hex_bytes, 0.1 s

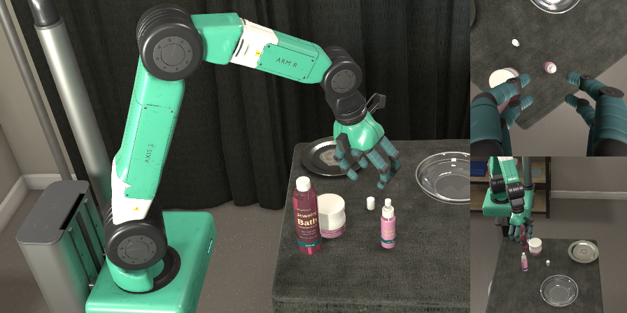R 158 798 998, 24 97 5, 70 -13 -70, 50, tips 18 -33 146, 18 33 146, -18 33 146, -18 -33 146. Camera 1001, -9 58 81, 99 15 0

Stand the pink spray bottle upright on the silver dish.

81E82386C7F181E93E9A6800800800800800800800800800800800800
